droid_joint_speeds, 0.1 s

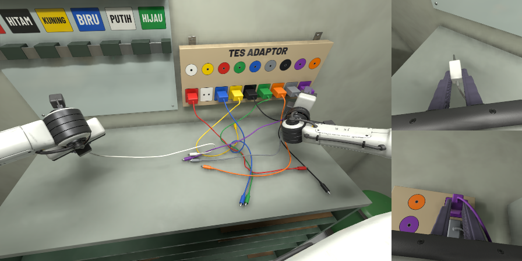R joints 41 75 -68 100 -20 -82 23, 520 -647 160, 57 -82 0, 0 0 -100, 23. L joints 85 29 -95 95 -138 86 95, 621 180 92, 61 28 -74, 41 -91 -1, 23. Torso joints 376. Base. Head -22 43. Camera 144 -30 501, 68 -27 -68, -38 -93 0

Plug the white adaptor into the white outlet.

[0.04, -0.10, 0.01, -0.13, -0.04, 0.02, -0.06, 1.00, -0.01, 0.02, 0.02, -0.01, 0.02, -0.04, -0.01, 1.00, 0.000, -0.003, 0.001, -0.01, 0.00, 0.00]
